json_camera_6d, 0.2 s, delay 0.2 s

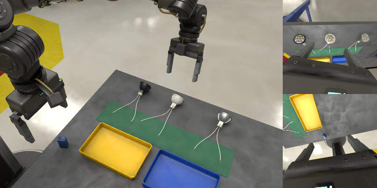R -231 62 636, -1 68 73, -46 65 -61, 110. L 146 -73 941, -11 91 40, 78 33 -54, 97. Camera 751, 1 -68 -73
{"right": {"position": [-0.231, 0.062, 0.636], "rotation": [0.887, 0.341, -0.312, -0.462, 0.646, -0.608], "gripper": 0.110}, "left": {"position": [0.146, -0.073, 0.941], "rotation": [0.623, -0.251, 0.741, 0.775, 0.328, -0.540], "gripper": 0.097}}

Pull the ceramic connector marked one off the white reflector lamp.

{"right": {"position": [-0.230, 0.062, 0.637], "rotation": [0.887, 0.341, -0.311, -0.462, 0.646, -0.608], "gripper": 0.110}, "left": {"position": [0.143, -0.015, 0.970], "rotation": [0.628, -0.246, 0.738, 0.770, 0.333, -0.544], "gripper": 0.065}}
